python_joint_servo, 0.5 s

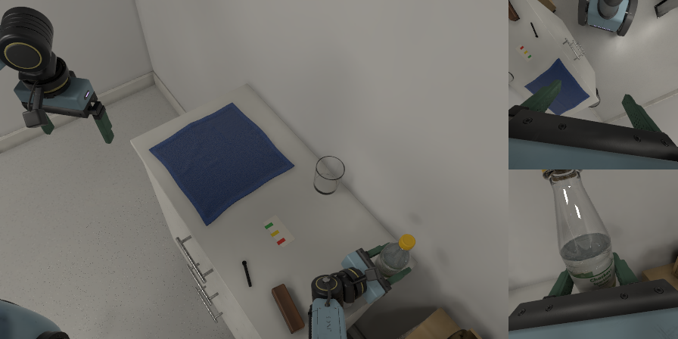R joints -3 73 -28 82 -29 -53 -58, 418 -726 86, 62 -77 -17, -78 -63 1, 60. L joints 124 3 -97 71 124 -97 69, 420 -39 417, 0 0 -100, 0 100 0, 110. Torso joints 338. Camera 10 -444 1006, 54 9 -83, 18 -98 1
right.servo_j([-0.046, 1.266, -0.497, 1.437, -0.501, -0.926, -1.005])
right.gripper.move(0.060)
left.servo_j([2.165, 0.049, -1.685, 1.246, 2.160, -1.686, 1.198])
left.gripper.move(0.110)
torso.move(0.338)

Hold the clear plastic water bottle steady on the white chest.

right.servo_j([-0.063, 1.303, -0.488, 1.474, -0.469, -0.942, -1.008])
right.gripper.move(0.056)
left.servo_j([2.156, 0.041, -1.675, 1.243, 2.139, -1.694, 1.127])
left.gripper.move(0.070)
